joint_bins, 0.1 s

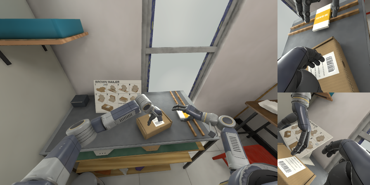R joints 86 38 -62 82 108 -73 -76, 491 -323 1000, 46 48 -74, 51 54 67, 83, tips 15 -2 125, 24 96 125, 6 96 126, -10 40 66, -21 39 59. L joints -4 65 -70 70 55 -67 8, 486 -159 963, -4 8 -100, -50 86 9, 83, tips 15 3 124, 21 -96 125, 4 -95 126, -13 -96 122, -28 -97 106. Torso joints 635. Base. Camera 119 -12 1509, 78 -9 -62, -11 -99 0

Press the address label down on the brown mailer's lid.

128 128 128 128 128 128 128 220 128 128 128 128 128 128 128 128 128 128 128 128 128 128 128 127 122 125 124 124 135 128 220 128 128 128 128 128 128 128 128 128 128 128 128 128 128 128 128 128 128 128
